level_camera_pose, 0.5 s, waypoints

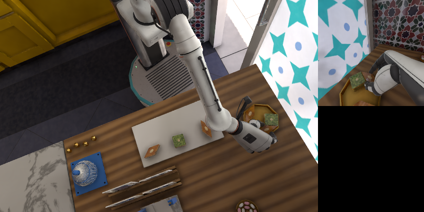R 293 967 201, 49 79 36, 59 1 -81, 16, tips 21 40 176, 22 93 178, 9 62 97, -14 58 87, -30 57 79. Base. Camera 1011, -17 93 33, 98 18 0
R573742300549579536559501419016t500500500i500500500m500500500r500500500l500500500 B500500500

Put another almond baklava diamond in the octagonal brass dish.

R574743300547581535559500419022t500496500i500504500m500500501l500500501
